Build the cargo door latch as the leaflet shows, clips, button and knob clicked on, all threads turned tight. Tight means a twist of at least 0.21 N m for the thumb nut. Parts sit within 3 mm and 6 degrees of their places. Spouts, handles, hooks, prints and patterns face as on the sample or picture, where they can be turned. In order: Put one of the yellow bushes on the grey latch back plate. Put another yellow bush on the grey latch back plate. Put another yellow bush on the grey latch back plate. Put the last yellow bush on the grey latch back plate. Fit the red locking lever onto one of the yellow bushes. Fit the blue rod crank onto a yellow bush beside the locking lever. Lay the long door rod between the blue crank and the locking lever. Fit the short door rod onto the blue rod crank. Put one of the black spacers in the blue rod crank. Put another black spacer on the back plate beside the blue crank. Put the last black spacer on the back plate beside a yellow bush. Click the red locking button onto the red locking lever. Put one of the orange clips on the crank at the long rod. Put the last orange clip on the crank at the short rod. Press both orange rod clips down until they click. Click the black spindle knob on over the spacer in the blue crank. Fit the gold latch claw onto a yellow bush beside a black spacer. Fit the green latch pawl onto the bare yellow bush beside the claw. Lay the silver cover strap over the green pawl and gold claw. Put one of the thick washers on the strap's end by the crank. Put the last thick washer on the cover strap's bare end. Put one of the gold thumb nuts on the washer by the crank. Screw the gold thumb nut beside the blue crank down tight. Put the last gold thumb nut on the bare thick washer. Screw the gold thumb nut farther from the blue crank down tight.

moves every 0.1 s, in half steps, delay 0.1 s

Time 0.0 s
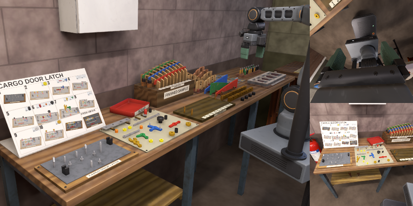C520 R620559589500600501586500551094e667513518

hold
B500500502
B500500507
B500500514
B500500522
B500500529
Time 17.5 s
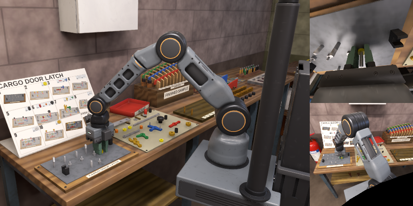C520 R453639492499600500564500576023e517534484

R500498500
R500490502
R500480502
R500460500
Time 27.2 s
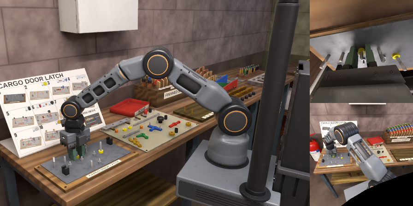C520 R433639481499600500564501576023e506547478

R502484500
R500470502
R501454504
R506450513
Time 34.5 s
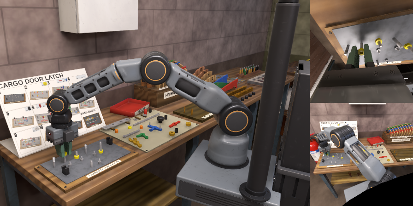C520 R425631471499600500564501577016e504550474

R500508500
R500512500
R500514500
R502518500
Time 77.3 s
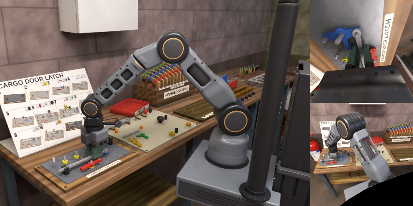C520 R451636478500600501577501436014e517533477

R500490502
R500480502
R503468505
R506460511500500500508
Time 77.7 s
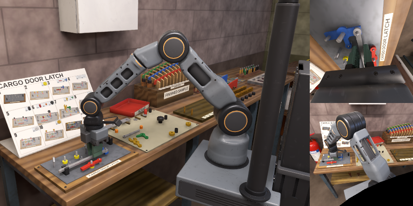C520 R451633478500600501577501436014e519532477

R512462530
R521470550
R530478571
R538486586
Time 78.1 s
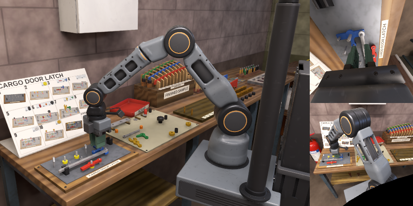C520 R454626486500600501577501436022e525527481

R542492597
R546498602
R546500602500500500500
R546500602
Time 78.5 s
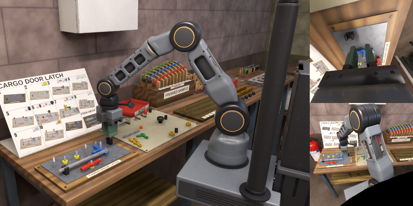C520 R463624506500600501577501436022e530525489

R546502602
R544504599
R538512586500500500500
R532518573
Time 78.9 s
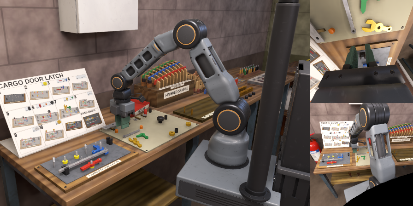C520 R473625527500600501577501436022e533525497

R524526554
R517530537
R507530519
R503524508
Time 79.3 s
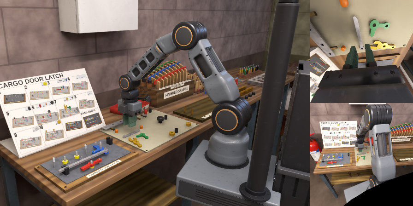C520 R478630537500600500577500436022e532527502

R500514502
R500504500
hold
hold
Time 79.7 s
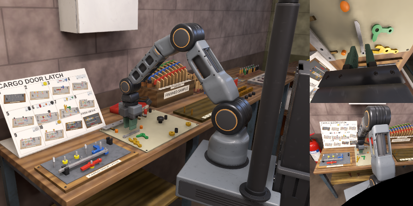C520 R478633538500600501577501436022e532528502

R500512500
R500524500
R500536500
R500538500
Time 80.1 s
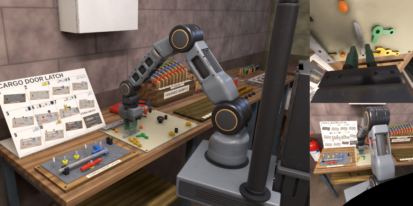C520 R478637538500600501577501436022e530530504

R500530500
R500516500
R500506500
hold
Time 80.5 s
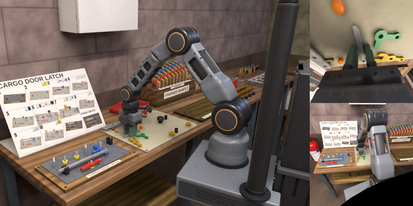C520 R478642538500600501577501436022e528532505

hold
R500500500500500500478
hold
hold
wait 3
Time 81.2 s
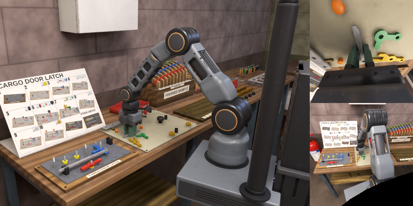C520 R478642538500600501577501436010e528532505

hold
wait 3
R500490500
R500476500
R499458496
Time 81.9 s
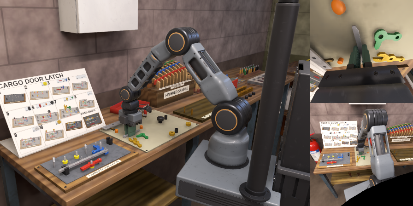C520 R478640538500600501577501436009e529531504

R495444491
R488438484
R481442477
R474454468
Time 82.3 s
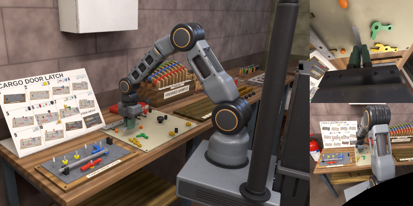C520 R476629536500600501577501436009e533526500

R472464459
R466474453
R460482444
R451490434
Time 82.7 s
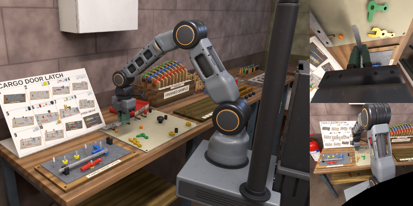C520 R470622527500600501577501436009e532525495

R444498423
R444508423
R448516428
R460522444500500502500
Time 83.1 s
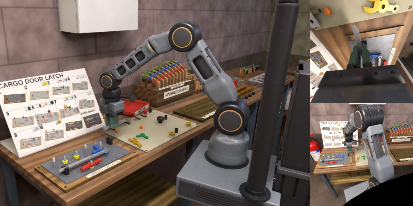C520 R458622511500600501577501436009e526528489

R472528459
R485530478
R493526491
R500514500
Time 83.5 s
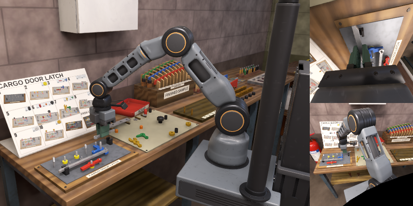C520 R453628504500600501577501436009e521531488

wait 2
R500500500
hold
R500504500
R502506502
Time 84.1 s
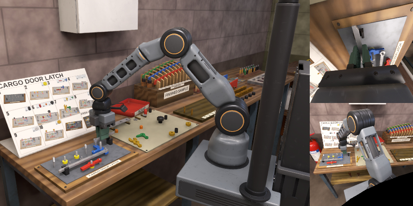C520 R453630504499600501577501436009e521531488

R502512502
R500516500
R500518500
R500518500
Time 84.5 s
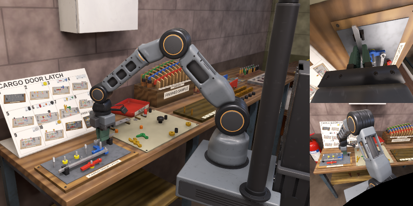C520 R453632504499600501577501436009e520533488

R500514500
R500510500
hold
hold
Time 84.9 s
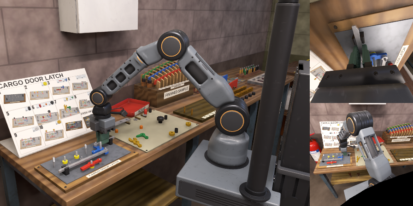C520 R453635504499600501577501436009e519533488

hold
R500500500500500500510
R500500500500500500506
hold
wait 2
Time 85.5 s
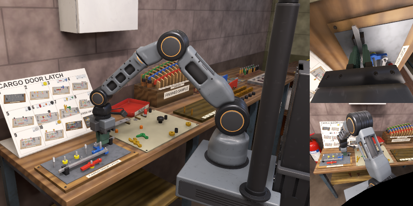C520 R453635504499600501577501436015e519533488

hold
R500496500
R500486500
R502474502
R507464505
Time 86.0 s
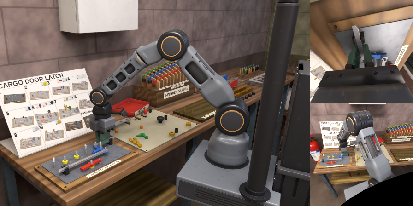C520 R453633504499600501577501436015e520532488

R519460511500498500513
R535466521
R554476532
R573482543500498500500
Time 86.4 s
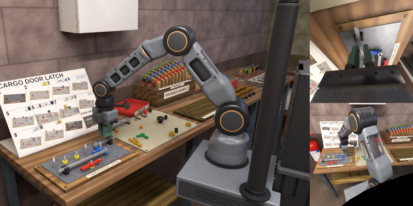C520 R458626507499600501577501437015e527527489

R586488551500496500500
R595494556500494498500
R599498559500494498500
R599500559
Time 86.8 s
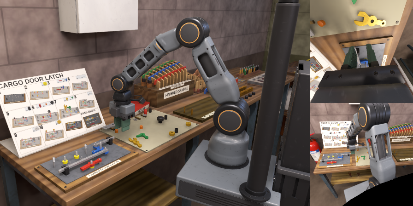C520 R477624518499600501579501439028e539521491

R599500559500496500500
R597500557500494498500
R599500559500494498500
R599500559500494498500
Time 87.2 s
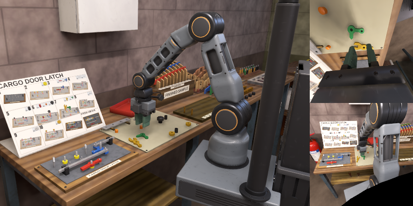C520 R497624530499600501582501442028e549517493

R599502559500494500500
R599504559
R591506554502496498500
R578512546502496498500
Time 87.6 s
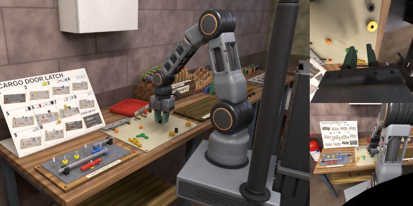C520 R518625542499600500583501445028e557515495

R561522537
R546530529
R529532520500498498500
R513530510
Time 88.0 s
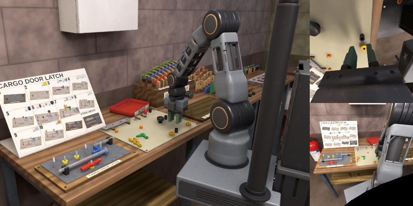C520 R530629549499600501584501446028e558517500

R503522505
R500512500
hold
hold
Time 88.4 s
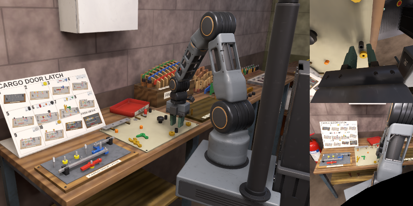C520 R531633549500600501585501447028e557518502

hold
R500510500
R500522500
R500528500
R500526500
